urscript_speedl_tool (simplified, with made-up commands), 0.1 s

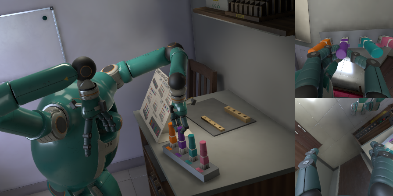R -222 486 920, 0 100 0, 38 0 93, 126, tips 0 -75 146, 12 74 147, -12 74 147. L 49 681 1274, -3 100 8, 39 9 -91, 13, tips 0 12 141, 12 -18 146, -12 -17 145. Base. Camera 832, -5 37 93, 99 14 0

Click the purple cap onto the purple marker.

right: speedl(in_tool([0.000, 0.000, 0.000, 0.00, 0.00, 0.00]), a=5)
right: rq_move(0)
right: set_thumb([0.000, 0.000, 0.000])
right: set_index([0.000, 0.000, 0.000])
right: set_middle([0.000, 0.000, 0.000])
left: speedl(in_tool([0.000, -0.003, -0.005, 0.00, 0.00, 0.00]), a=5)
left: rq_move(255)
left: set_thumb([0.000, 0.000, 0.000])
left: set_index([0.000, 0.000, 0.000])
left: set_middle([0.000, 0.000, 0.000])
set_base([0.000, 0.000, 0.00])
